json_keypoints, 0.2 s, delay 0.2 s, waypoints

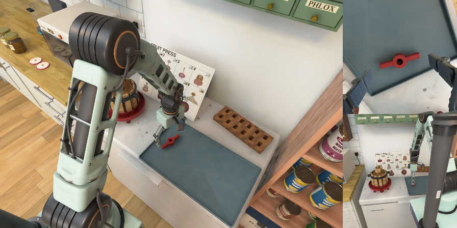R 457 16 64, 0 0 -100, -94 33 0, 122. Base. Camera 27 -236 815, 55 32 -77, 51 -86 1
{"arm": {"points": [457.1, 15.8, 183.9, 523.7, -7.4, 63.6, 389.8, 39.7, 64.1]}, "base": [0.0, 0.0, 0.000]}

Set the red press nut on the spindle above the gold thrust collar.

{"arm": {"points": [455.8, 14.9, 179.9, 523.6, -6.1, 59.8, 388.4, 37.1, 59.9]}, "base": [-0.2, 0.5, 0.000]}
